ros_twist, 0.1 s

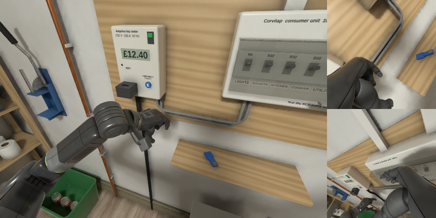R 366 -181 564, -2 93 -38, 99 -1 -10, 96, tips 15 -12 123, 21 106 124, 4 106 125, -13 107 122, -28 104 102. L 472 187 171, 35 -3 -93, -83 45 -33, 37, tips 15 -11 124, 15 -82 125, 6 -44 75, -10 -40 66, -22 -39 60. Camera 95 31 532, 79 29 -53, 34 -94 -1

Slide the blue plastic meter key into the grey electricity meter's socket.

right_twist: {linear: {x: 0.000, y: 0.000, z: 0.000}, angular: {x: 0.00, y: 0.00, z: 0.00}}
right_gripper: {position: 0.096}
right_thumb: {thumb_x: 0.000, thumb_y: 0.000, thumb_z: 0.000}
right_index: {index_x: 0.000, index_y: 0.000, index_z: 0.000}
right_middle: {middle_x: 0.000, middle_y: 0.000, middle_z: 0.000}
right_ring: {ring_x: 0.000, ring_y: 0.000, ring_z: 0.000}
right_little: {little_x: 0.000, little_y: 0.000, little_z: 0.000}
left_twist: {linear: {x: 0.103, y: -0.191, z: -0.149}, angular: {x: 0.66, y: -0.16, z: -0.43}}
left_gripper: {position: 0.037}
left_thumb: {thumb_x: 0.000, thumb_y: 0.000, thumb_z: 0.000}
left_index: {index_x: 0.000, index_y: 0.000, index_z: 0.000}
left_middle: {middle_x: 0.000, middle_y: 0.000, middle_z: 0.000}
left_ring: {ring_x: 0.000, ring_y: 0.000, ring_z: 0.000}
left_little: {little_x: 0.000, little_y: 0.000, little_z: 0.000}
